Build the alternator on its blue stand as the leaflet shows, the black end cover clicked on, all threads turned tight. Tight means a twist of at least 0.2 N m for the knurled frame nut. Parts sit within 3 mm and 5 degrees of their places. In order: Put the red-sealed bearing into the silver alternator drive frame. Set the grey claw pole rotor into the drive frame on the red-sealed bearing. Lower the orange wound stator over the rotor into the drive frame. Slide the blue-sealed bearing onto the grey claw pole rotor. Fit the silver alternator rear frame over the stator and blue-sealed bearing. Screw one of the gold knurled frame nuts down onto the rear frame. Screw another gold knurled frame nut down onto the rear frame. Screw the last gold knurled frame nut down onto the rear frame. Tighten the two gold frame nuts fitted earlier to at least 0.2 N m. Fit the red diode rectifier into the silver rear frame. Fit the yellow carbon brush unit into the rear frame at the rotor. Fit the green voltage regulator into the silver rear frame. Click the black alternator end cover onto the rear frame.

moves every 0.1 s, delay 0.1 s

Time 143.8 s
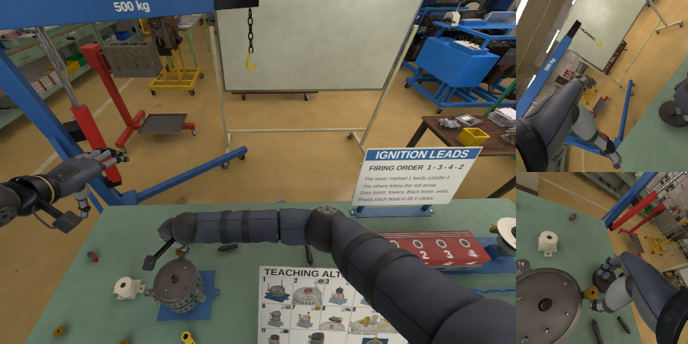C546 R435654319500600500419500559052t513507625i524574626m506574626r490540566l479539560e535596300 L403598332486591538466532412096t515533609i521373610m504373611r487372607l470377586e371592225

R498500494t503509500
R496499495t503510500
R495499496t504511500
R493499496t505512499
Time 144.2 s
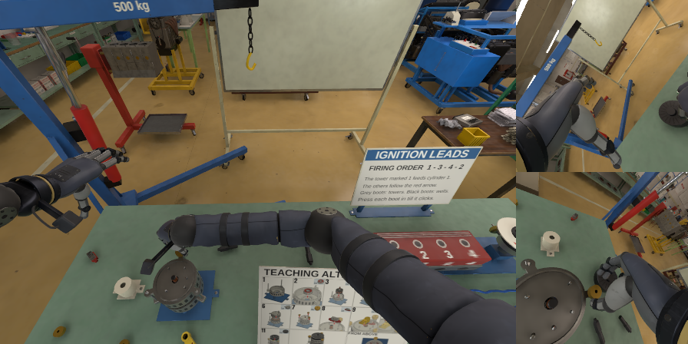C546 R435655317500600500419500559048t512511625i524574626m506574626r490540566l479539560e535597299 L403598332486591538466532412096t515533609i521373610m504373611r487372607l470377586e370592225

R492499497t506514499
R491499498t506516499
R491499500t506519498
R491499503t504521498
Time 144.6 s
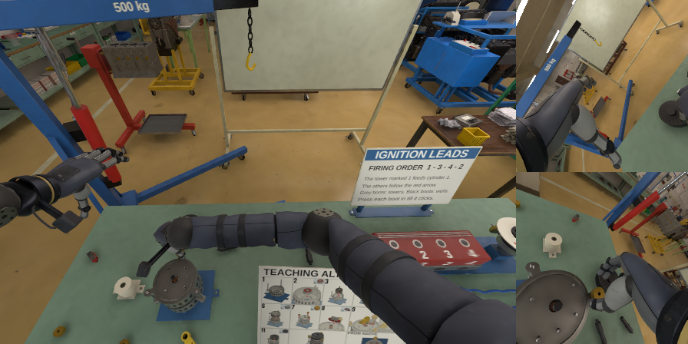C546 R433655315500600500419500559049t516510625i524574626m506574626r490540566l479539560e533597299 L403598332486591538466532412096t515533609i521373610m504373611r487372607l470377586e370592225

R492499506t501522497
R495500508t497518497
R498500508t495510498
R500500507t495502500
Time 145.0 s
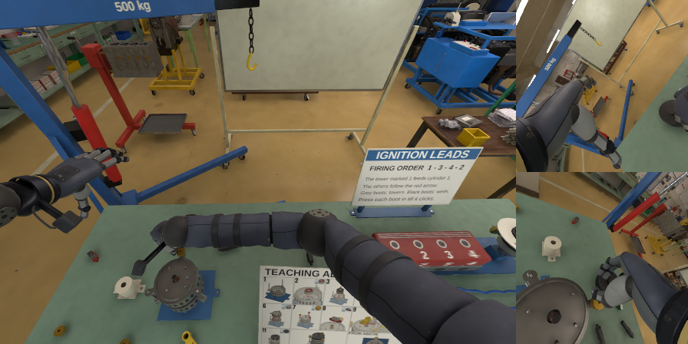C546 R431655317500600500419500559027t520532622i524574626m506574626r490540566l479539560e532596298 L404598332486591538466532412096t515533609i521373610m504373611r487372607l470377586e371592225

R500499505t495497501
R495500504t496493501
R489500503t497491502
R490500501t499491502
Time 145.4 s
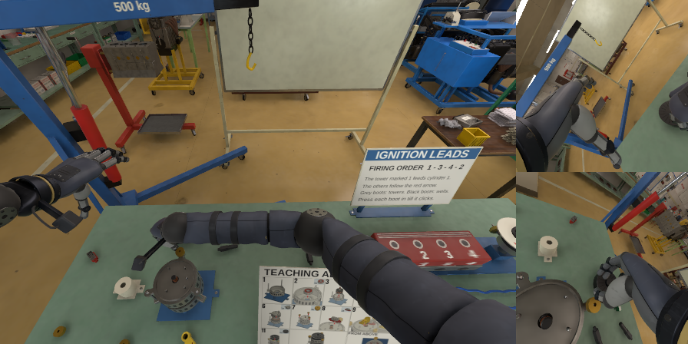C546 R429655319500600500419500559030t515529623i524574626m506574626r490540566l479539560e529596298 L403598332486591538466532412096t515533609i521373610m504373611r487372607l470377586e370592225

R495500501t501493501
hold
Rt501497500
hold
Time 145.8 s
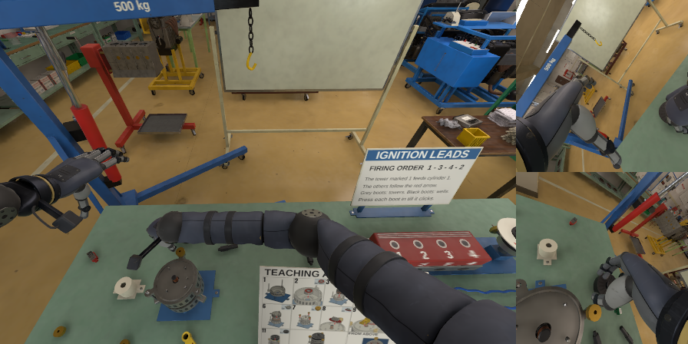C546 R427655319500600500419500559038t515521624i524574626m506574626r490540566l479539560e527595297 L403598331486591538466532412096t515533609i521373610m504373611r487372607l470377586e371592225

hold
R500494500
R500487500
R501481500e502490508
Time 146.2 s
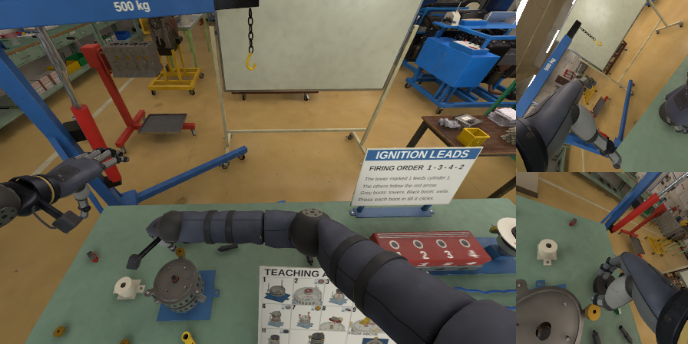C546 R427653319500600500419500559039t515520624i524574626m506574626r490540566l479539560e527595297 L403598331486591538466532412096t515533609i521373610m504373611r487372607l470377586e371592225

R501479500
R500485500
hold
hold
